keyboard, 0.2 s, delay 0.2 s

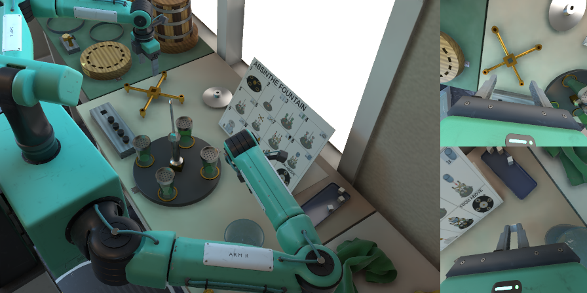R 136 1057 748, 34 94 4, 10 0 -100, 15. L -237 1003 1228, 0 100 0, 62 0 -78, 74. Base. Camera 1174, 1 76 65, 100 -1 0

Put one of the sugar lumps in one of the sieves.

R> a43 r12 w8 e3 x3
